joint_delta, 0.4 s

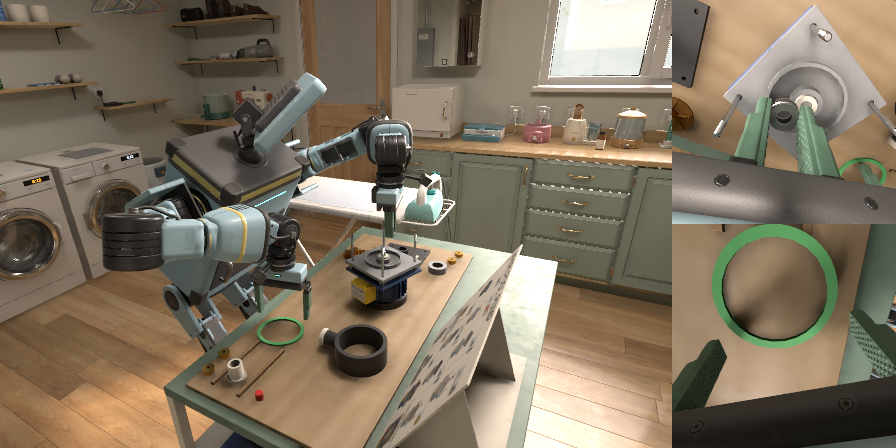R joints 146 48 -116 134 99 -77 -26, 368 -208 56, -2 -6 -100, -96 -28 4, 107. L joints 144 14 -98 79 113 -93 77, 535 44 198, 0 1 -100, 23 -97 -1, 22. Torso joints 361. Base. Camera 931 -845 633, -49 78 -39, 86 52 -5

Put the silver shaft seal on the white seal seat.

L483462510489487509487490 B500500500
